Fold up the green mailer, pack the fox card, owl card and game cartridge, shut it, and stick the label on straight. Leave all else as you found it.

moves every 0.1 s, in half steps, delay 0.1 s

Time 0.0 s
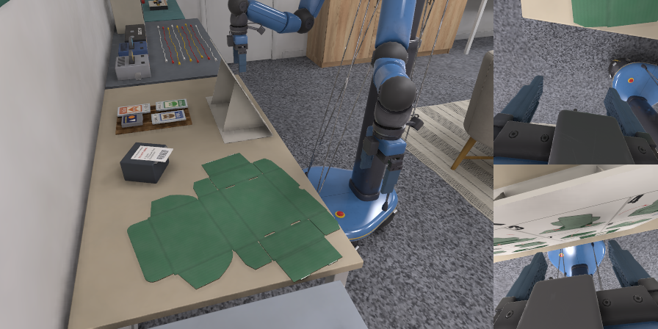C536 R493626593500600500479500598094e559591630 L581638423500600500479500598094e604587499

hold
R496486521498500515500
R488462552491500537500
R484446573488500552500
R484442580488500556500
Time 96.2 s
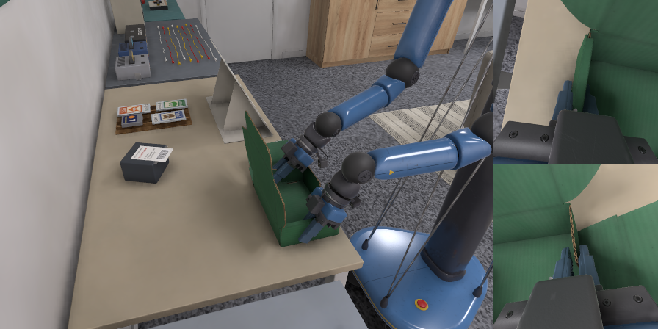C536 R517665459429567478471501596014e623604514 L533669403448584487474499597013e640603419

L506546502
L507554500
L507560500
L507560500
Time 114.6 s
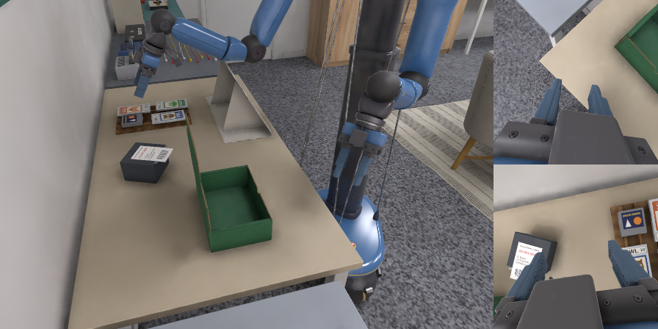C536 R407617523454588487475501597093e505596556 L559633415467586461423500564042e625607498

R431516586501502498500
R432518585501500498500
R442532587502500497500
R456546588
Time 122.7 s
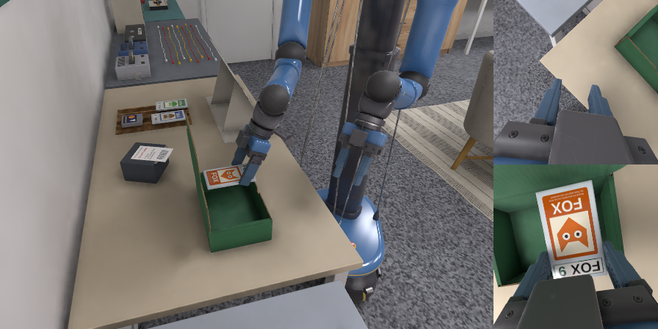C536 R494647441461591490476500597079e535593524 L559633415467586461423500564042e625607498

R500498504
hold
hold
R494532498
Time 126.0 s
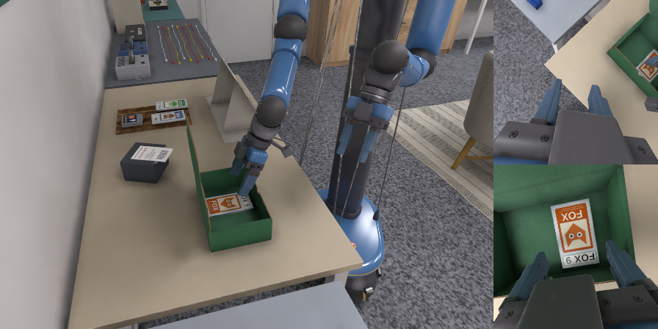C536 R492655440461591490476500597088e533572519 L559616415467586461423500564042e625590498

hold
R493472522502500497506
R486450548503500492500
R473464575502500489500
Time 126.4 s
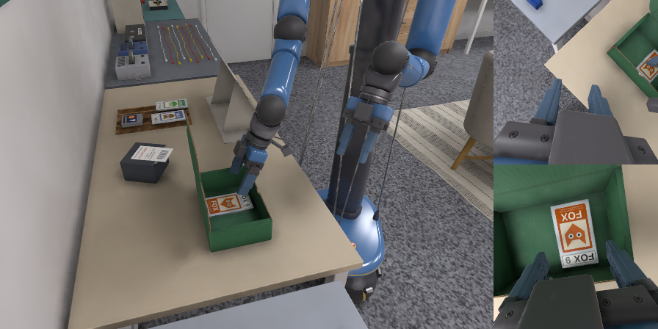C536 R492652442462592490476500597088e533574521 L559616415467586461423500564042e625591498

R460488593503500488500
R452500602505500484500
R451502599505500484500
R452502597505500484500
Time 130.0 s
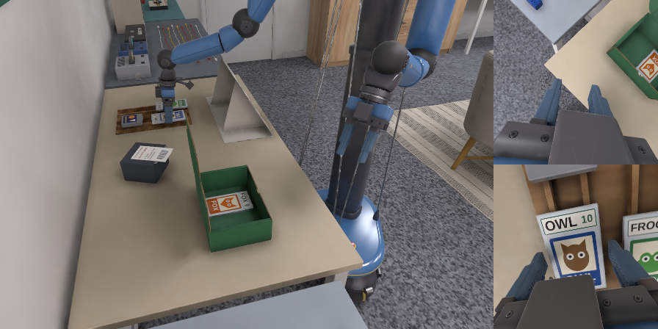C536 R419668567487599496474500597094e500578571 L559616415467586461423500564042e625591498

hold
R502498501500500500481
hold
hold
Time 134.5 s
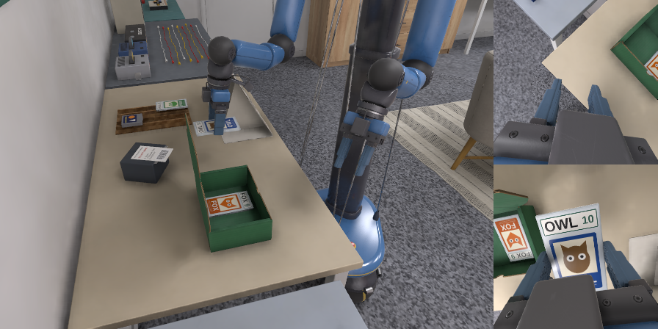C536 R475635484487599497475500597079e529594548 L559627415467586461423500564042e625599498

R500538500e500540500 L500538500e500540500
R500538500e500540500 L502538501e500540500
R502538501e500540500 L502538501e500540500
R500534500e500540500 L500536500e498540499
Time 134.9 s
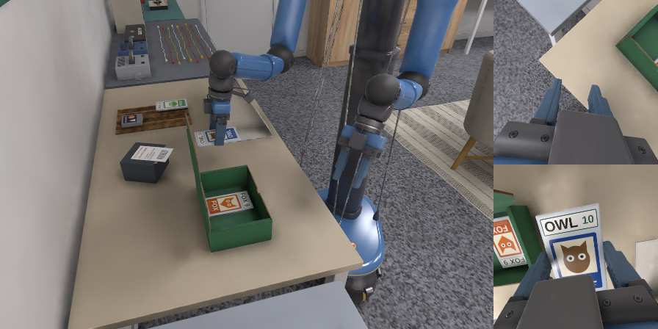C536 R475643484487599497475500597079e529603548 L559636415467586461423500564042e625608498

R500524500e498540499 L500526500e498540496
R500510500
hold
hold
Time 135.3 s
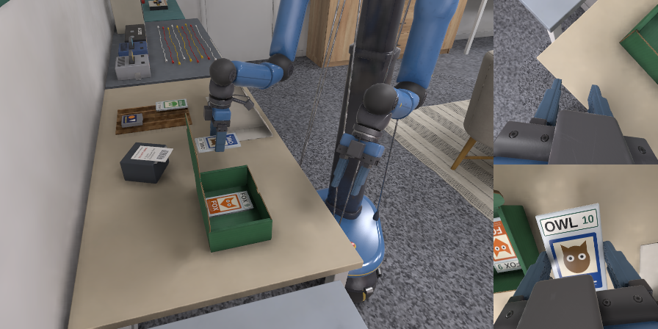C536 R475648484486599497475500597079e529610548 L559640415467586461423500564042e625615498

hold
hold
R508500465
R516500430
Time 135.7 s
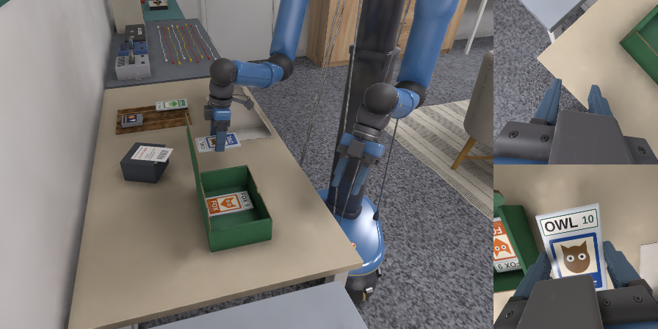C536 R475648483487599497476500597079e529610548 L559640415467586461423500564042e625615498

R521500416
R521500419
R521500419 L500500500
R520498420
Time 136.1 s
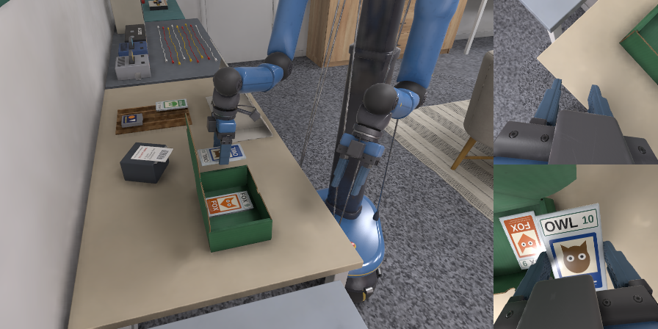C536 R480648465487599497475499597079e526605537 L559640415467586461423500564042e625615498

R520498420
R518498419
R518500419
R520500425
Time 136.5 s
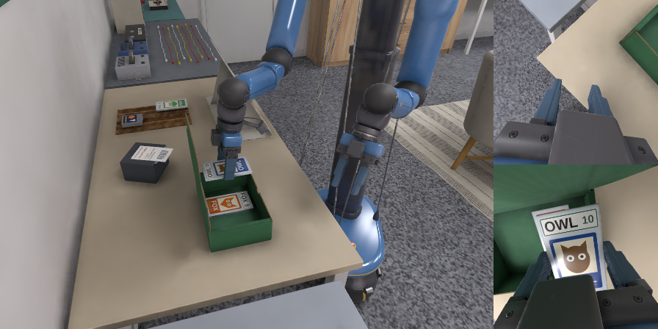C536 R484648447487599497476499597079e524597523 L559640415467586461423500564042e625615498

R512498455
R504496486
R499498502
hold
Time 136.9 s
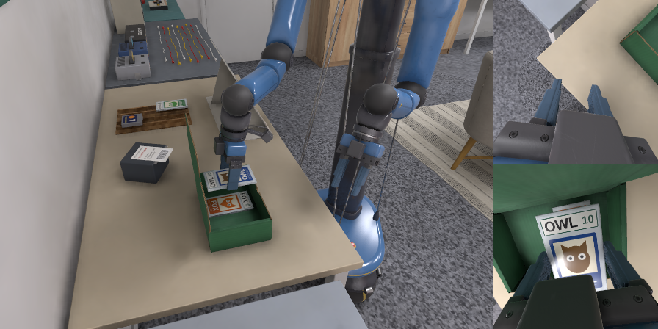C536 R486648438486599497475500597079e524591515 L559640415467586461423500564042e625615498

hold
hold
R492530497
R486560496
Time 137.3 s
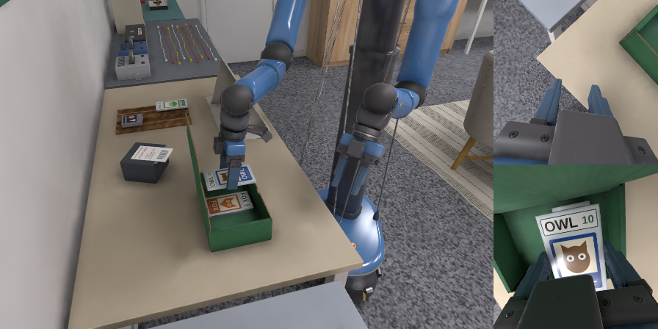C536 R486649439487599497475500597079e524591515 L559640415467586461423500564042e625615498

R489570498
R497568501
R500558500
R503544499
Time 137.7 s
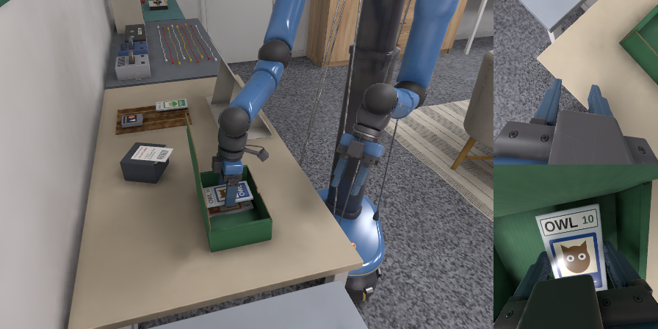C536 R484664438487599497476499597079e522588512 L559640415467586461423500564042e625615498

R503530499
R500520500498500499510
R500510500498500499509
hold
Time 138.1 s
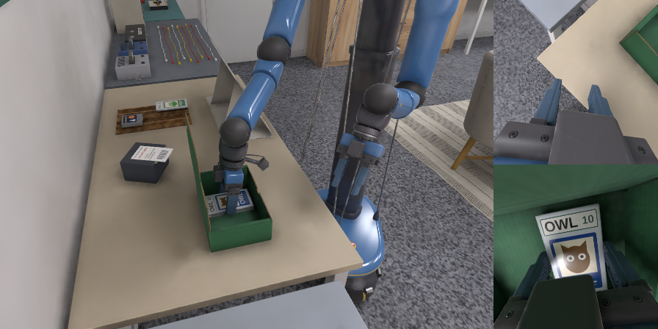C536 R484670438487599497476500597079e521585510 L559640415467586461423500564042e625615498

hold
hold
hold
hold
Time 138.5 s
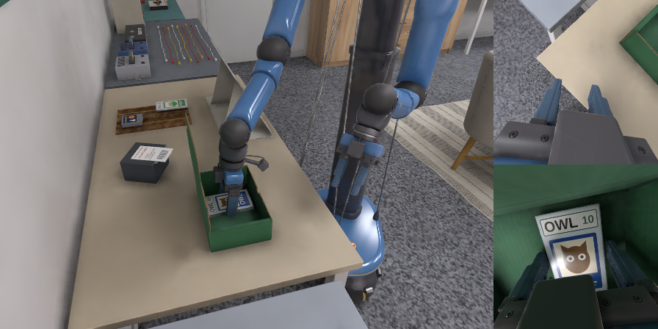C536 R484671438487599496475500597088e521585510 L559640415467586461423500564042e625615498

hold
R502458501
R502416501
R506400502
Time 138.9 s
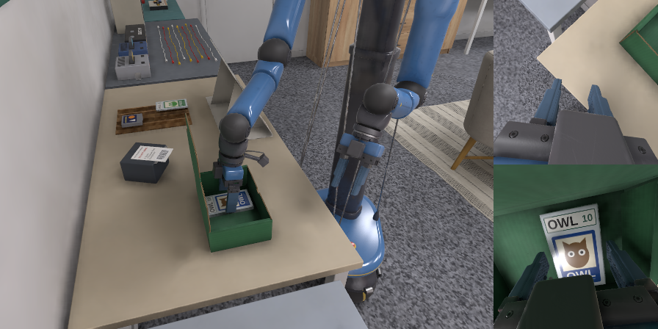C536 R484664438487599496475501597088e521587511 L559640415467586461423500564042e625615498

R506398499502500501506
R501396487
R496394473
R492392464501502503500
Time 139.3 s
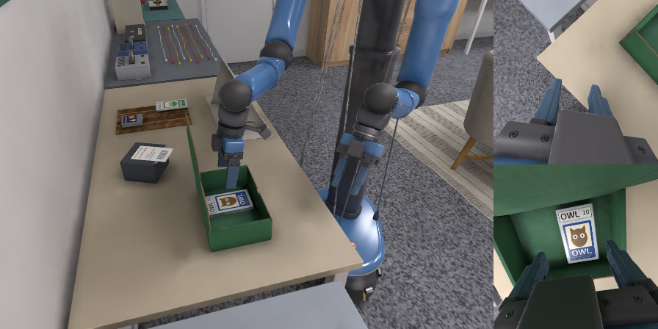C536 R485642436486599496475500597093e523589513 L559640415467586461423500564042e625615498

R490392460
R491394461499500502500
R490394463
R487394465501500503500
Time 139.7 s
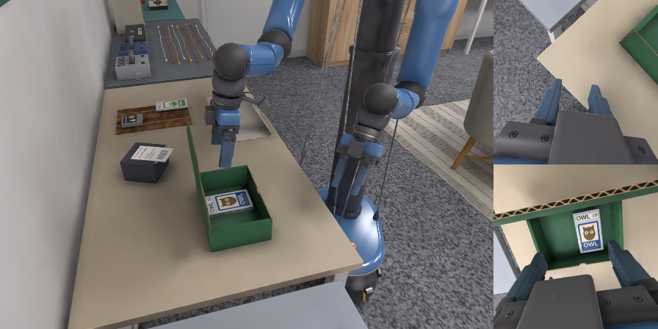C536 R482618428485599496476500597094e520579504 L559640415467586461423500564042e625615498

R480396468
R455412485499500502500
R426428505499500502500
R409454527
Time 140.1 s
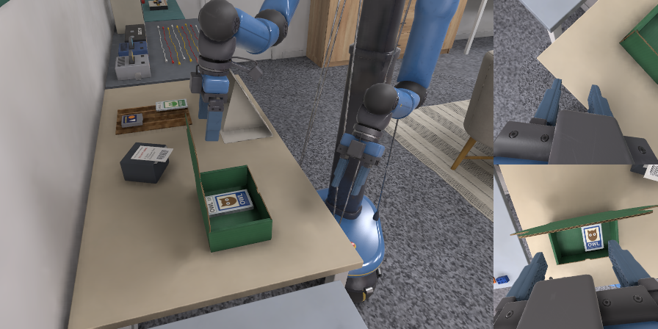C536 R475597423483598496476500597094e516563496 L559640415467586461423500564042e625615498

R407478545499500502500
R418512562
R431536575
R438548579501500503500
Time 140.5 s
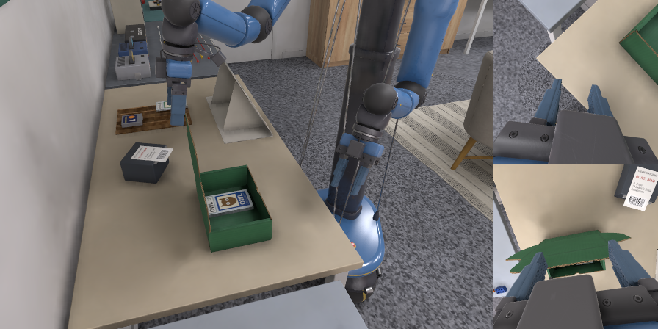C536 R456595434482598495476500597094e506562500 L559640415467586461423500564042e625615498

R438548579
R437548581499500502500
R437548581499500502500
R437550581501500503500
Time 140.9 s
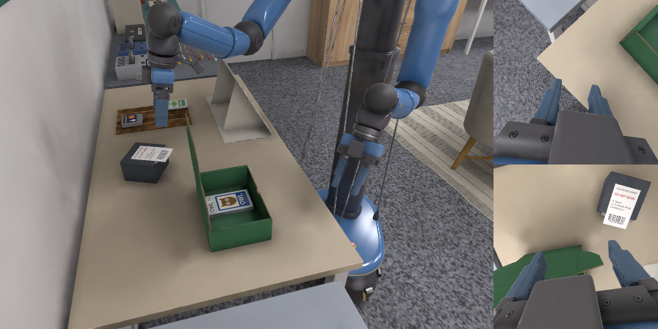C536 R442606452481598495476501597094e500574512 L559640415467586461423500564042e625615498

R438548579
R438548579501502503500
R438548579
R438548579499500502500
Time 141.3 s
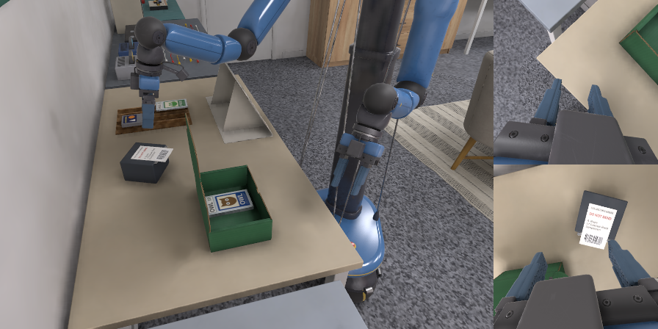C536 R428617469479598495476500597094e496582523 L559640415467586461423500564042e625615498

R437548581498500503500
R437548581
R438546579501500503500
R438548579
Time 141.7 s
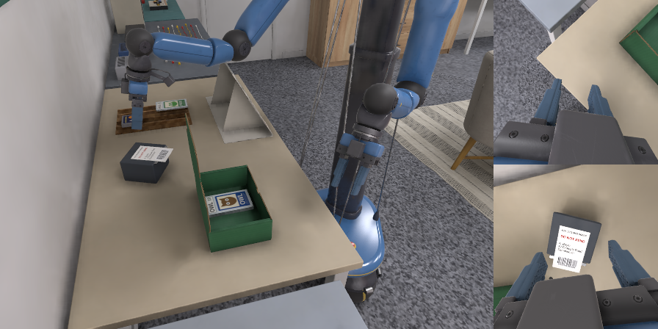C536 R414628487478597494476501597094e492586534 L559640415467586461423500564042e625615498

R438548579501500503500
R438546579
R438546579499500502500
R437546581498500503500
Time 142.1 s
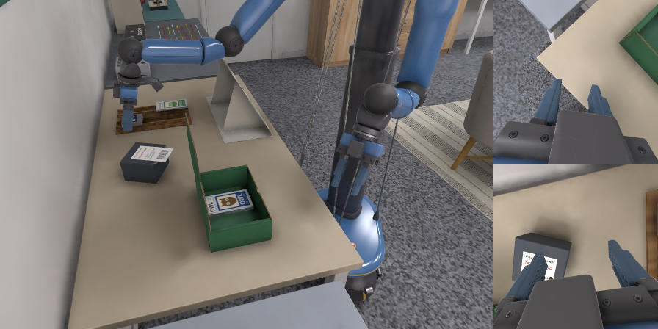C536 R400639505477597494476500597094e486585542 L559640415467586461423500564042e625615498

R440542583
R449532591
R458516599501502503500
R465506606500502504500
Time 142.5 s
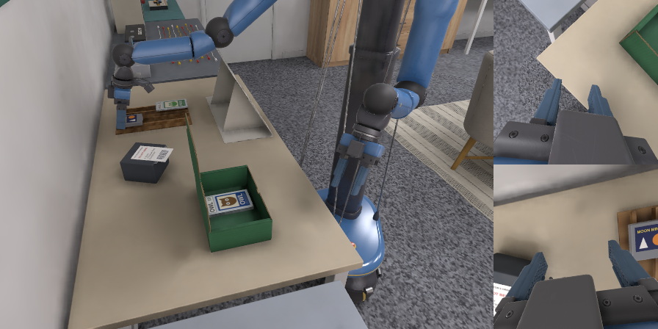C536 R387647524476597494476501597094e478580550 L559640415467586461423500564042e625615498

R472502608500500504500
R483506608
R497516605501500503500
R513542587500500504500
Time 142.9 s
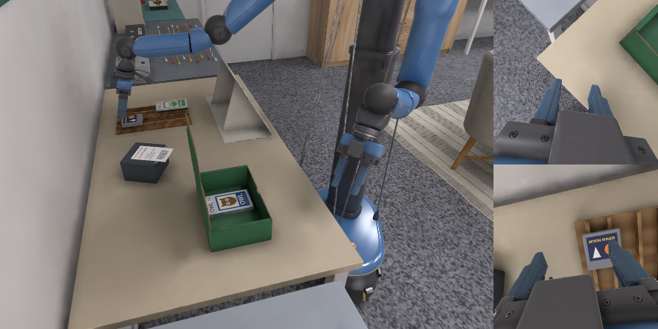C536 R382649548473596493477500597094e476581561 L559640415467586461423500564042e625615498

R526562564
R521546535
hold
hold
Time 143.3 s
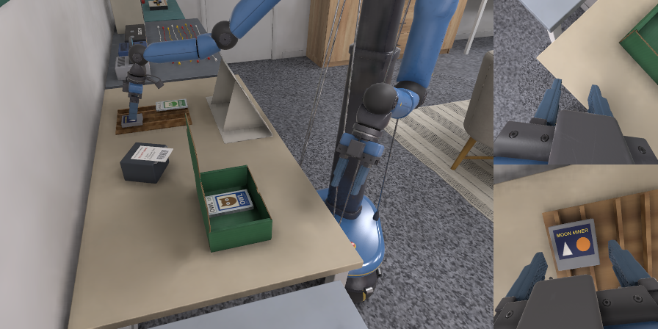C536 R386659560472596493476500597094e481588569 L559640415467586461423500564042e625615498

hold
R500522500
R500544500
R500544500
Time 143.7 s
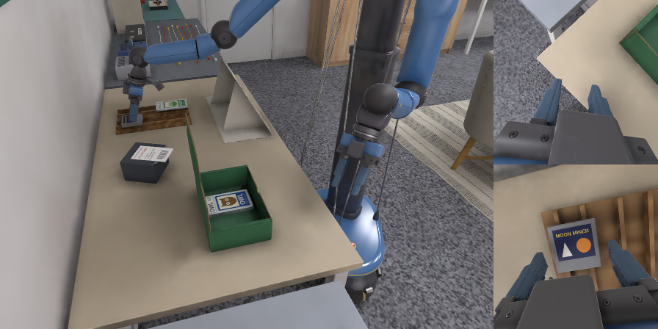C536 R386662560472596493476500597094e481587568 L559640415467586461423500564042e625615498

R500532500
R501516498
R501504498
hold
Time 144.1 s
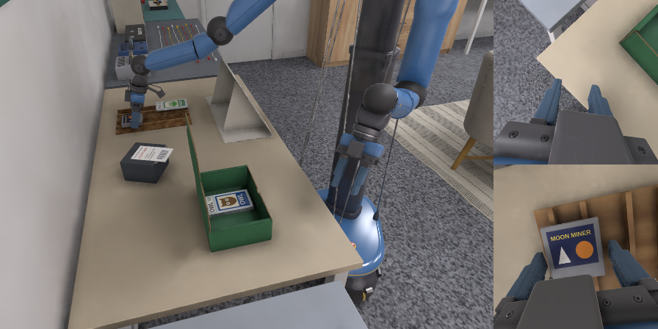C536 R386668560472596493476500597094e478584568 L559640415467586461423500564042e625615498

R502498501500500500477
hold
hold
hold
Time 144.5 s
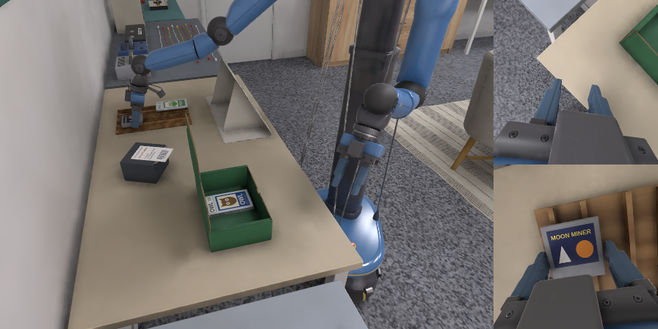C536 R387668560472596493476500597077e478584568 L559640415467586461423500564042e625615498

R500500500
hold
R500494500
R500462500
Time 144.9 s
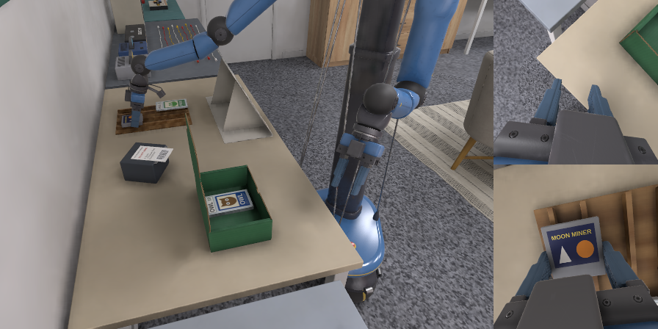C536 R387668560472596493476500597075e478584568 L559640415467586461423500564042e625615498

R497432493
R493434462
R488452426
R490468404
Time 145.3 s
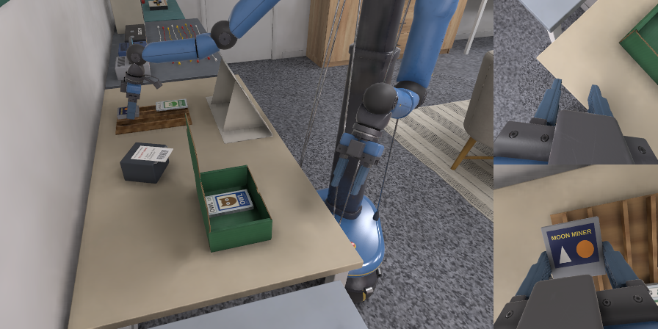C536 R385656554472596493477500597075e481587567 L559640415467586461423500564042e625615498

R502476397
R518468398
R533456404
R539452409
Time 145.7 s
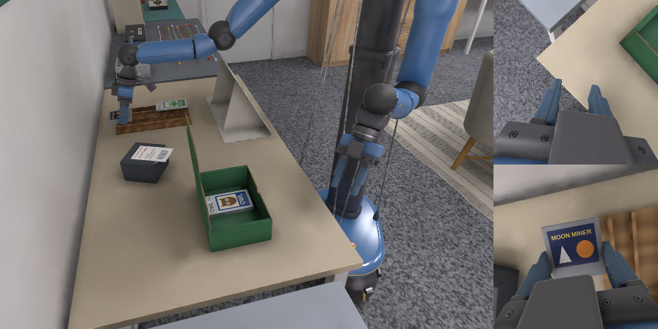C536 R387649532472596494477500597075e480584556 L559640415467586461423500564042e625615498

R539452409
R539454409
R539452406
R538452408
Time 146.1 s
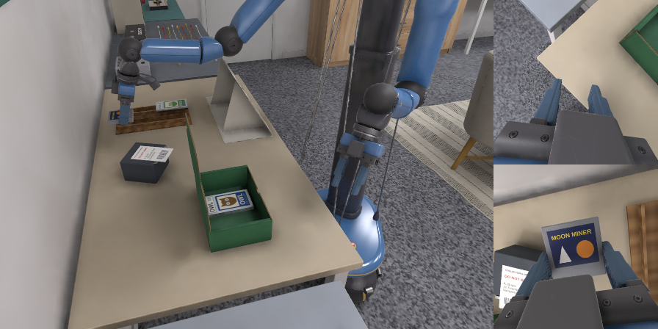C536 R396638511472596493477500597075e485587548 L559640415467586461423500564042e625615498

R539452409
R549454415
R561454423
R575456434
